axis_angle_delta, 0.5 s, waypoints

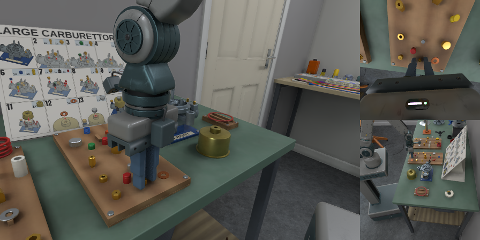R 431 0 17, 0 0 -100, -5 -100 0, 19. Camera 236 237 243, 46 -81 -36, -85 -52 7

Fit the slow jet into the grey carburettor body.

position: 0.0 -0.1 1.3; gripper: 0.8
